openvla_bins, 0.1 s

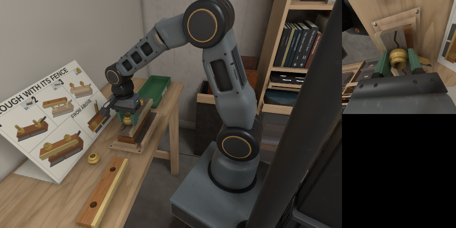R -163 17 773, 3 81 59, -95 -16 27, 43. Base. Camera 580, -2 -81 -59

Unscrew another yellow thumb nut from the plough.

128 128 128 126 91 102 81 128 128 128
